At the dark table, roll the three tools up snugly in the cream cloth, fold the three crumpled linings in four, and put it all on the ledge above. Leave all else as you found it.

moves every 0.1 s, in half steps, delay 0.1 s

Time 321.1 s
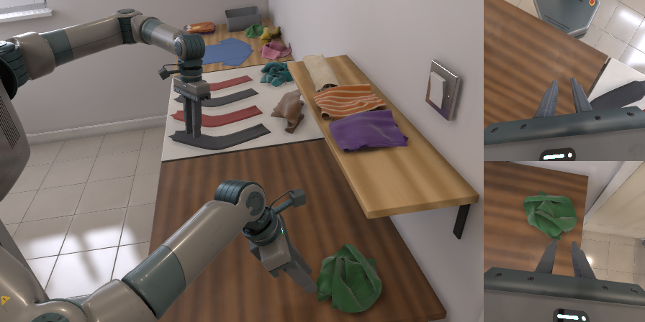C533 R517670381544590504509500400032e425613320 L446651514487598488436500576030e396581584

R523530486501500494497
R529532487501500492500
R535532489501500492500
R537532493501500490500
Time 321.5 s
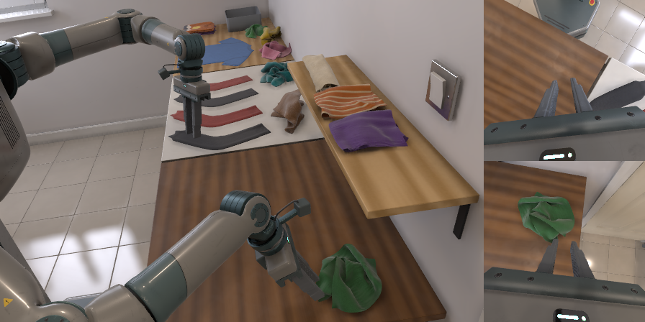C533 R520674379546588504508500400029e425615320 L446651514487598488436500576030e396581584

R542528498
R546526500
R550520504
R552520505
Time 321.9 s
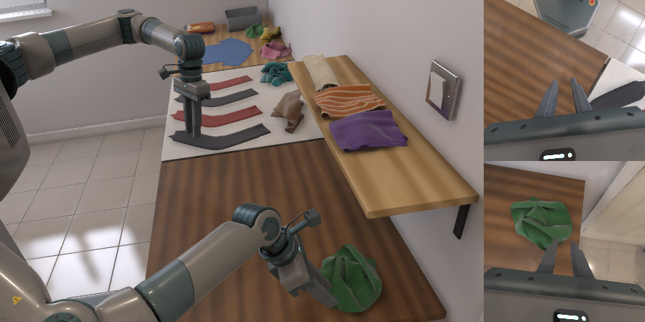C533 R527679379550587504508500400029e426618324 L446651514487598488436500576030e396581584

R546522504
R536526505500500502500
R526530506
R518530506500502504500
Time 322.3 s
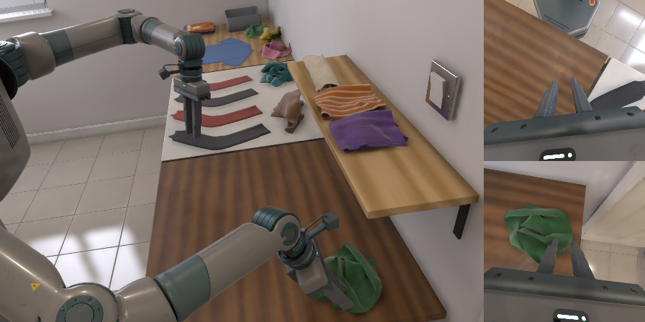C533 R535684380549587504509500400029e430618331 L446651514487598488436500576030e396581584

R510528505500500504500
R504522504
R500512504500500502500
R498506502500500500497
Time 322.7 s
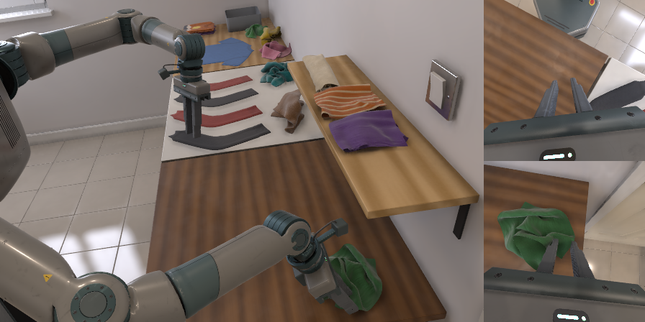C533 R538689380547588504508500400029e432620336 L446651514487598488436500576030e396581584

R498500500500500500496
hold
R498498498500500500503
hold
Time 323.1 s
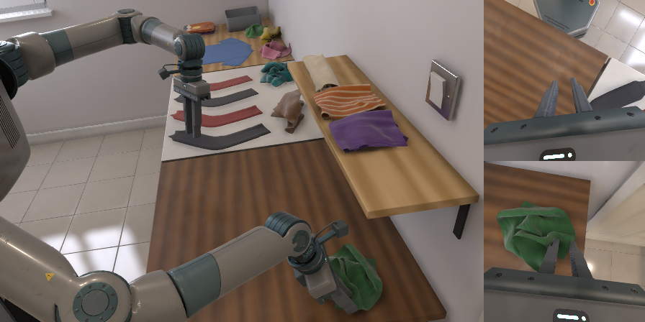C533 R538690381547588504508500400025e432620336 L446651514487598488436500576030e396581584

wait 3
R498498500
hold
R500500500
hold
R500502500500500500495
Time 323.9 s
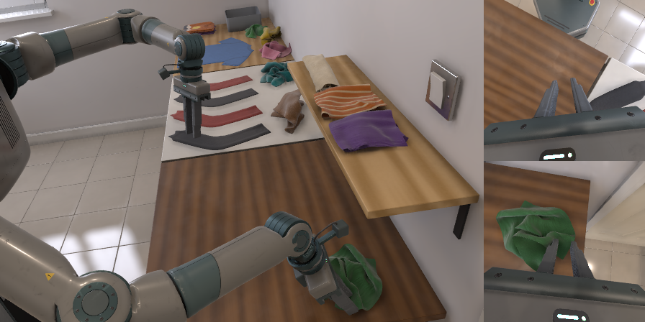C533 R538690381547588504508500400028e432620337 L446651514487598488436500576030e396581584

hold
hold
hold
R498502498500500500496
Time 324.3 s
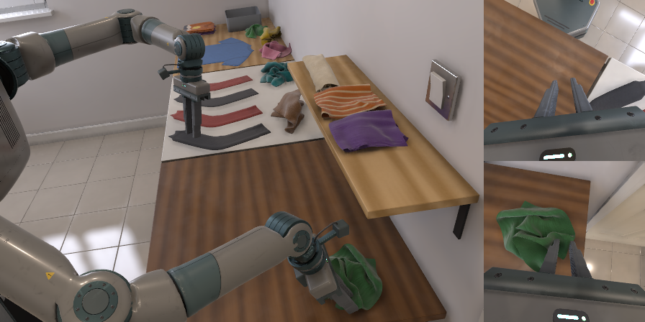C533 R538690381547588504508500400023e432620337 L446651514487598488436500576030e396581584

hold
R498502498
hold
R498502498500500500496
hold
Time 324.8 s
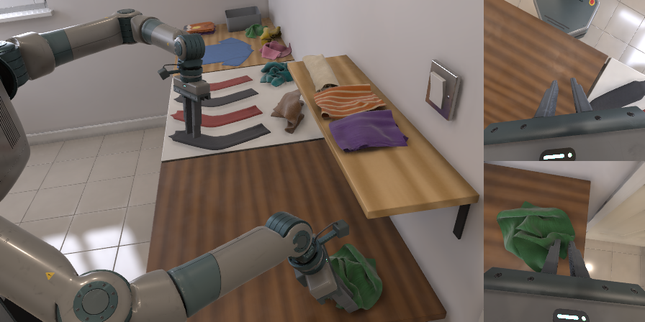C533 R538690381547588504509500400019e432620337 L446651514487598488436500576030e396581584

hold
R498504498
R498504498498502500496
hold
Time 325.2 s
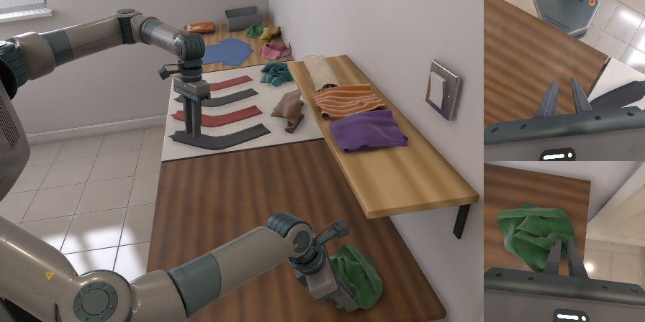C533 R538690381547588505509501400011e432620337 L446651514487598488436500576030e396581584

hold
hold
R498502498500500500497
hold
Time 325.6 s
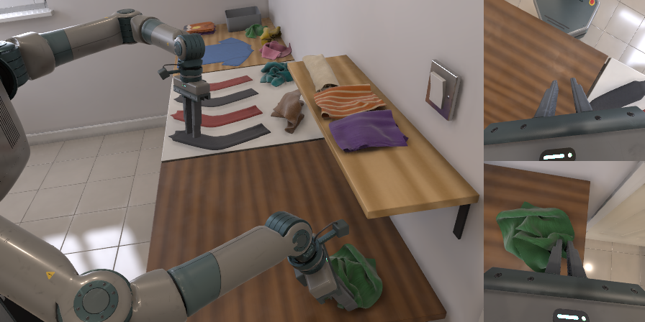C533 R538690381547588504508500400007e432620337 L446651514487598488436500576030e396581584

R498504498
hold
R498504498500500502497
hold
R496504498500500500505
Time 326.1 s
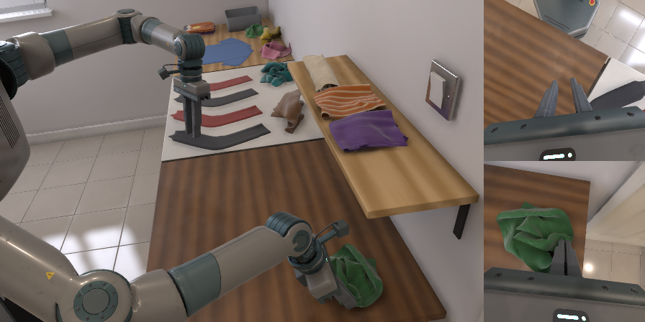C533 R539690381547588504508500400002e432620337 L446651514487598488436500576030e396581584

hold
R496504498500500500495
hold
R498504498
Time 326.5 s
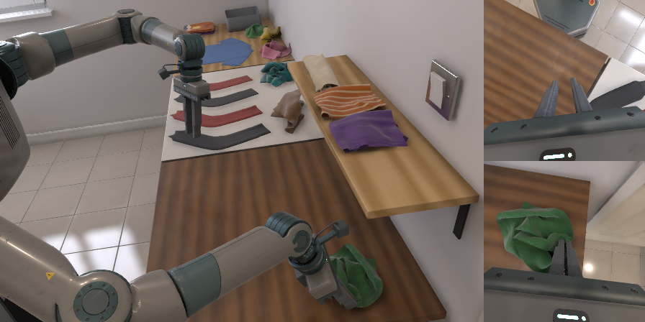C533 R539690381548588504508500400003e432620337 L446651514487598488436500576030e396581584

hold
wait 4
R492498499
R484490499 L500498498500498502500
R474478498498500498500 L500498498500496502500
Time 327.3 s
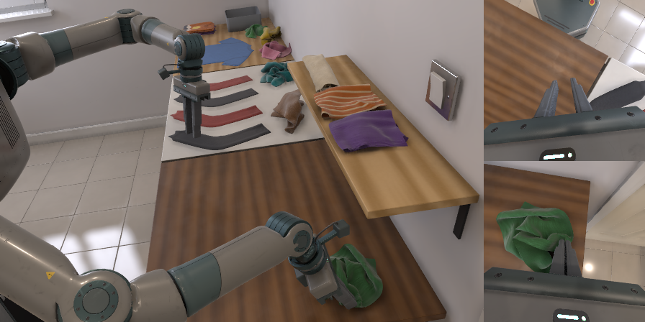C533 R538690381547588504508500400002e432620337 L446651514487598488436500576030e396581584

R466464499498498498500 L500496498500494502500
R456452500500494498500 L500496496496490504500
R447446503500490500500 L505498494493486505500
R443442507500486502500 L507498493491482509500
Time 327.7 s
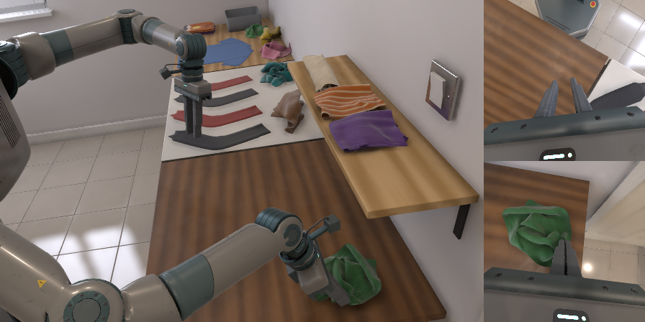C533 R534685381548588504509499400002e430619331 L446651514486598487433500575030e396581584

R439442511500484504500 L509500491489480509500
R438442515499484506500 L511498489489480509500
R436442518499484506500 L511500489489480509500
R438442519499484506500 L511498487489480509500
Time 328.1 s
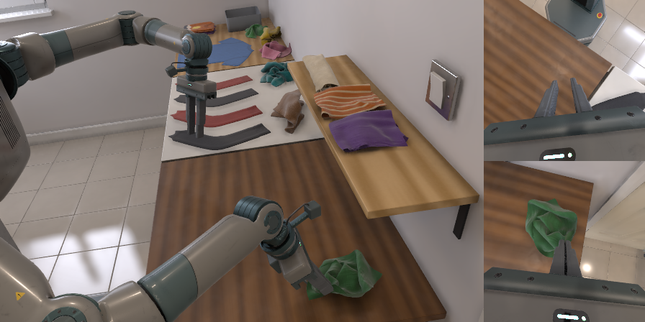C533 R524676382547588507517499401002e427616323 L448651513482596480426500567030e396582583

R440442521499482506500 L513498487489480509500
R444442521499482506500 L513498485487480509500
R448440523499482506500 L515498485485480509500
R452440526497482506500 L516500483483478509500
